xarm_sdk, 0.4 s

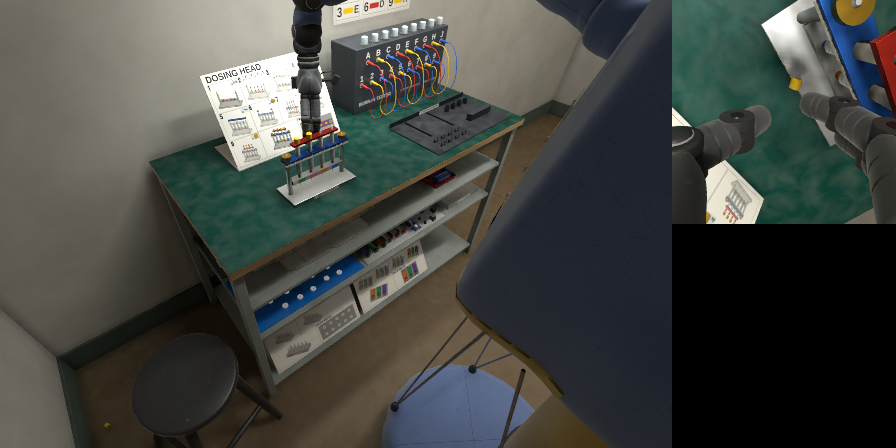R 801 -50 943, -13 11 -99, -77 61 17, 39, tips 0 -22 177, 15 22 178, -15 57 178. Base. Camera 25 554 1474, 54 -49 -68, -67 -74 -1
arm.set_servo_cartesian([801.0, -50.1, 942.8, 170.5, 0.4, -128.4])
arm.set_gripper_position(220)
arm.move_thumb(0.0, -22.4, 176.8)
arm.move_index(15.2, 22.4, 178.2)
arm.move_middle(-15.2, 56.6, 178.3)
base.move(0.0, 0.0, 0.0)

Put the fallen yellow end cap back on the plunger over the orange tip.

arm.set_servo_cartesian([798.1, -48.5, 918.2, 166.0, -3.1, -144.6])
arm.set_gripper_position(222)
arm.move_index(15.2, 22.2, 178.3)
arm.move_middle(-15.2, 57.0, 178.3)
base.move(0.0, -0.1, 0.0)
